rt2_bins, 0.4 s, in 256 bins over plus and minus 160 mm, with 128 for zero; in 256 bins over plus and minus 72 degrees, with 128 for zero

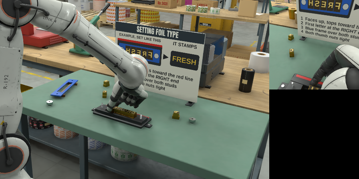R 559 -88 43, 8 50 -86, 99 -15 0, 10, tips 23 44 177, 22 86 178, 9 64 89, -15 60 80, -31 59 72. Base. Camera -450 -521 553, 88 31 -37, 35 -94 4

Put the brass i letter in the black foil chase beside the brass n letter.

0 128 128 130 128 128 128 205 127 122 128 128 139 127 128 127 134 128 126 135 128 127 132 128 128 128
